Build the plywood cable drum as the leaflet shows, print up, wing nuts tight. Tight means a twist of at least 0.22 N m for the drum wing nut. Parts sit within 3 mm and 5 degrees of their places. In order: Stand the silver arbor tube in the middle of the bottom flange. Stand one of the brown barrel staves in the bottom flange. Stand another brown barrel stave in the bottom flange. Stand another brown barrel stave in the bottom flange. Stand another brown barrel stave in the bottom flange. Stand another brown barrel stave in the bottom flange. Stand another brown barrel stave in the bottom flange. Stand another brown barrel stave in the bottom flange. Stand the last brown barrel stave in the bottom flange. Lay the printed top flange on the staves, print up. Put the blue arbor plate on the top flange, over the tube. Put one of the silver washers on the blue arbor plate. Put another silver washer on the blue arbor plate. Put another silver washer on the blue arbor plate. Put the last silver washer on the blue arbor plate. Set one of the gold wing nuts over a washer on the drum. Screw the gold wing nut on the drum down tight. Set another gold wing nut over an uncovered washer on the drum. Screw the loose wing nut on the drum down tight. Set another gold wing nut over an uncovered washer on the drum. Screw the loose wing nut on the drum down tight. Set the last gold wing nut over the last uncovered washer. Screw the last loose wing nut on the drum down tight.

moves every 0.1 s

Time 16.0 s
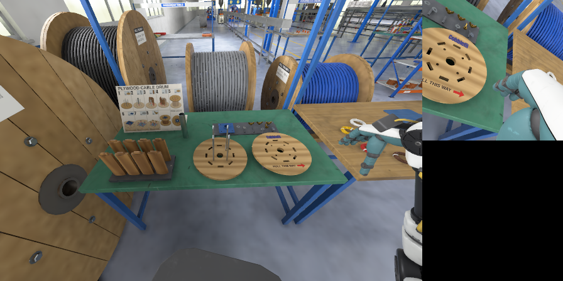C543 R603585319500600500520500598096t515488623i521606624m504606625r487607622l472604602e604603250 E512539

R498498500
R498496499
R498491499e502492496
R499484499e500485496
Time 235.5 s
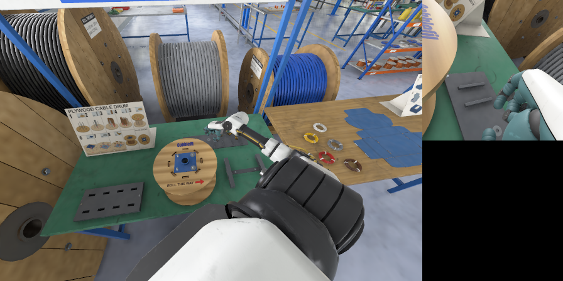C551 R498663383477597493422486561016t517525607i517568608m506544574r491540566l479539559e571611305 E459551

R511546533500520504500
R509543528500519504500
R508537524501516503500
R506529519501512502500
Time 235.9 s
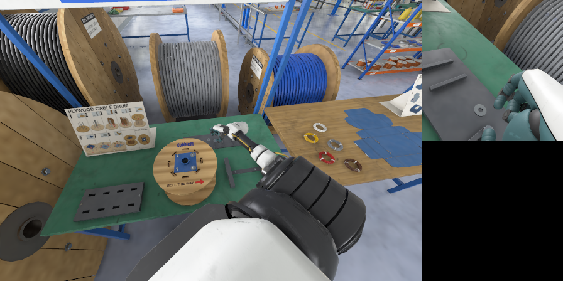C551 R503681397470595500442482580016t517525607i517568608m506544574r491540566l479539559e559619305 E459551

R502519512501508502500
R500511505501505501500
hold
hold
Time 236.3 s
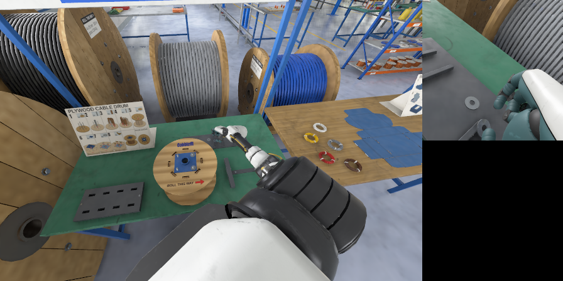C551 R504687401468595503449480584016t517525607i517568608m506544574r491540566l479539559e554620306 E459551

R499498499
hold
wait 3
R499497498
R500497498
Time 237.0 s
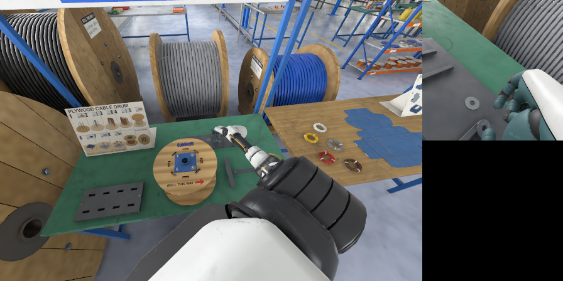C551 R504687401469595503449480584016t517525607i517568608m506544574r491540566l479539559e553620306 E459551

hold
hold
hold
R499500499502501500500
R499503498503502499500
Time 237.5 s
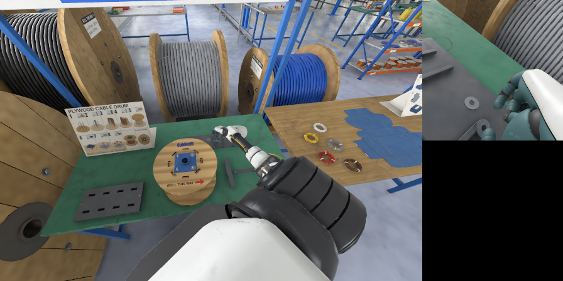C551 R504687401469595504449479584016t517525607i517568608m506544574r491540566l479539559e554620306 E459551

R500507497503502499500
R500509498503501499500
R499510499
R499507499501501500500
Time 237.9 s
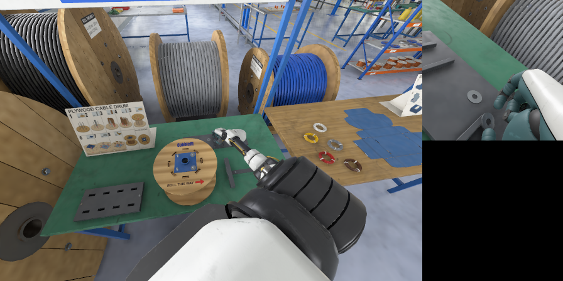C551 R504691401470595508451477584016t517525607i517568608m506544574r491540566l479539559e552622305 E459551

R499504499
R499503498
R499503498
Rt500501500
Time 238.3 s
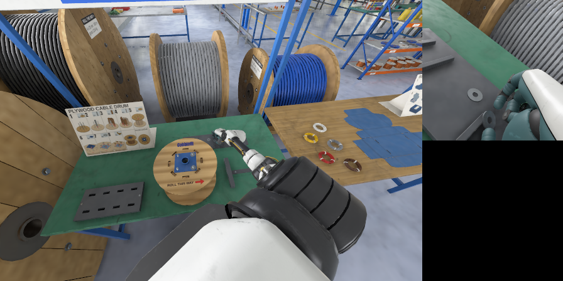C551 R505692401470595509451477584016t517525606i517568608m506544574r491540566l479539559e551622306 E459551

hold
hold
Rt500505500i501495500
hold
hold
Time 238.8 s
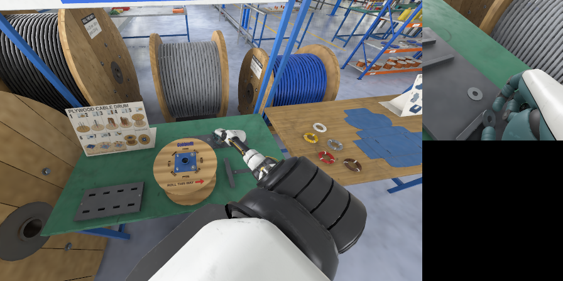C551 R505692401470595509451477584012t518527606i518564608m506544574r491540566l479539559e551622306 E459551

Ri500495500
Ri500495500
Rt499499500i500495500
Rt499500499i500499499
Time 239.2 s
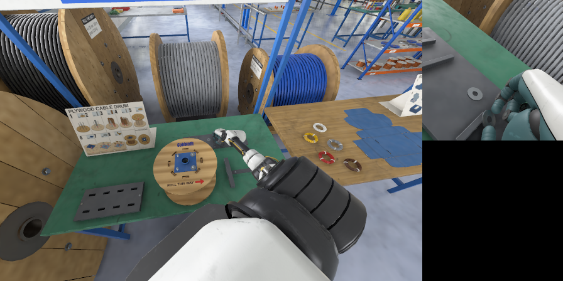C551 R505692401470595509451477584010t518527606i518561608m506544574r491540566l479539559e551622305 E459551

Rt500503499i501498498m500500498r499500498l500500499
Rt500504499i501497498m500500497r500500497l501500497
Rt500504499m500500497
Ri500495498m500500497r500500497l501500497
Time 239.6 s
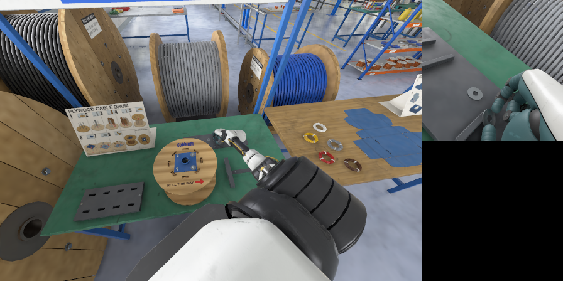C551 R505692401470595509451477584009t518529606i518562608m506544571r491540563l479539557e550622306 E459551

Rm500500497r500500497
Rm500500497l500500498
Ri501495498m500500497r500500497l500500498
R498501499
R498499499m500500497r500501498l500501498
R498496499
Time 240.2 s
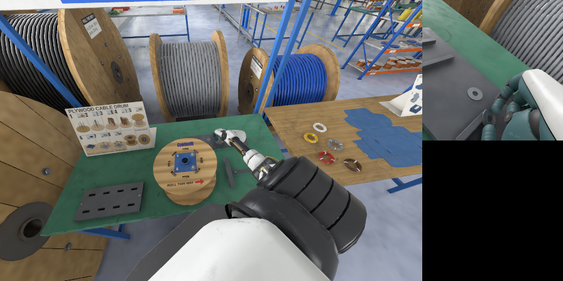C551 R505692401470595509451477584009t518529607i518562608m506544566r491540559l479540553e551622305 E459551

R498492498
R498483497501498499500r499501499l500501500
R499475494501496497500t499501499i501496498m500500501r499501500
R498466488501493494500m500500502r499501501l500500501
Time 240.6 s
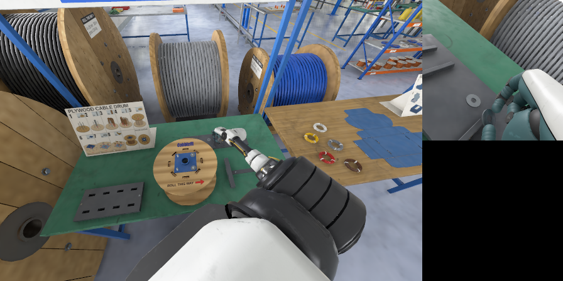C551 R504687400471595509449477583009t518529607i518562608m506544565r490541558l478541553e555621303 E459551

R495460481501491491500r500500502l500499502
R491455476502490489500m500500502
R487453471502489487500
R485453467503488486500
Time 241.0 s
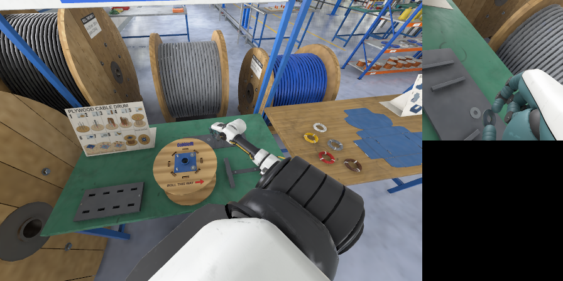C551 R502669390485599508435484574009t518529607i518562608m506544567r490541560l478540554e565618300 E459551

R484454465504488486500t500502498
R483455465504489486500i500495498m500500499r500500499l501501499
R484455466504489486500t500503498m500500498r500501498
R485460470504490489500l500501498
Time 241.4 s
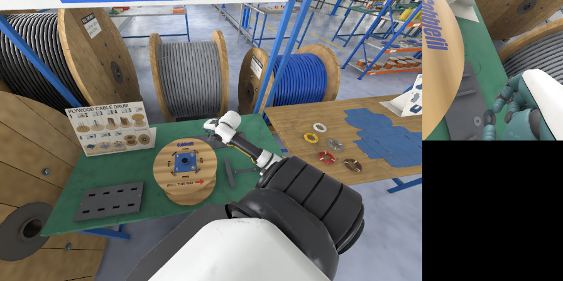C551 R496651376504599514422494562009t518529607i518562608m506544566r490542559l479541554e568617299 E459551

R487466475504492491500
R491476482503494493500m500501499l500500499
R494485488502496495500
R496492494t500502499
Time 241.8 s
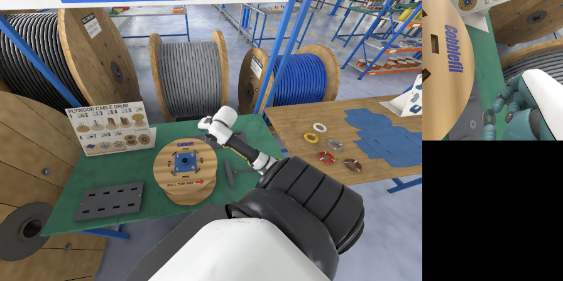C551 R493640369512597520416499554009t518530607i518562608m506545565r490542558l478541552e564621298 E459551

Rt500501499i501496498m500500501l501500501
Rm500499502r500500501
Rr500499502l501499502
Rm500499502
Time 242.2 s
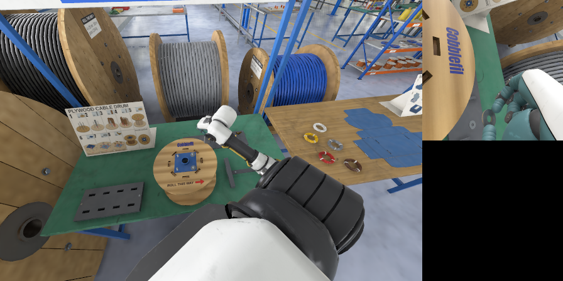C551 R493640368513597520416500554009t518529607i518562608m506544566r490542559l479541553e563621298 E459551

hold
hold
R498500500
hold
hold
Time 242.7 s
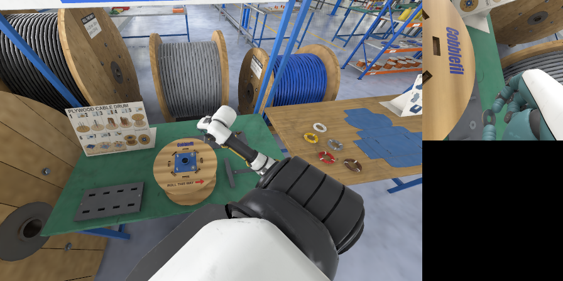C551 R493640368513597520416500554009t518529607i518562608m506543568r490541560l479540554e563621298 E459551

hold
B499499503
B495496511
B491492523
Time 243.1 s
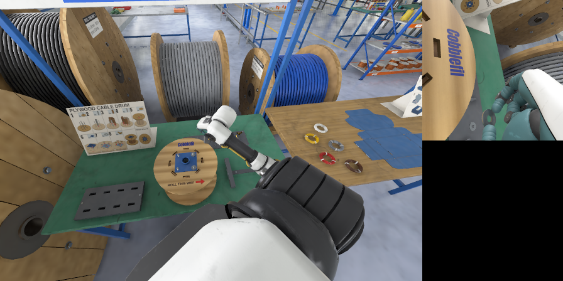C551 R493640368513597520416500554009t518529607i518562608m506543568r490541560l479540554e564621298 E459551

B486488535
B481484547
B478481556
R500498498 B475478564
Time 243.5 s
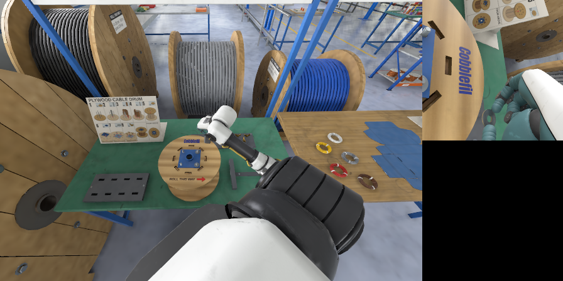C551 R493640369513597520416500554009t518529607i518562608m506543568r490541560l479540554e564621298 E459551

B473475570
B471473575
B471473576
B472474575
